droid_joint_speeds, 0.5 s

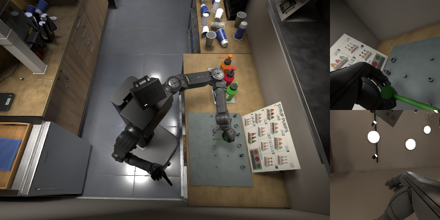R joints -20 14 -2 138 28 50 -29, 353 -245 372, 80 -18 57, -57 3 82, 81, tips 13 -10 103, 18 89 104, 3 90 105, -11 90 102, -24 88 86. L joints 71 58 -78 118 48 -69 60, 522 202 148, 0 -1 -100, -100 8 0, 24, tips 13 -20 104, 20 -55 106, 4 -57 105, -9 -36 47, -18 -35 42. Torso joints 772. Base. Camera 381 -273 1275, -25 33 -91, 81 58 -1

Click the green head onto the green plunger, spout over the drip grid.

[0.00, 0.00, 0.00, 0.00, 0.00, 0.00, 0.00, 0.00, 0.000, 0.000, 0.000, 0.000, 0.000, 0.000, 0.000, 0.000, 0.000, 0.000, 0.000, 0.000, 0.000, 0.000, 0.000, 0.01, 0.71, 0.17, 0.10, 0.50, 0.24, -0.56, 0.88, 0.000, 0.000, 0.000, 0.000, 0.000, 0.000, 0.000, 0.000, 0.000, 0.000, 0.000, 0.000, 0.000, 0.000, 0.000, 0.000, 0.000, 0.000, 0.000]
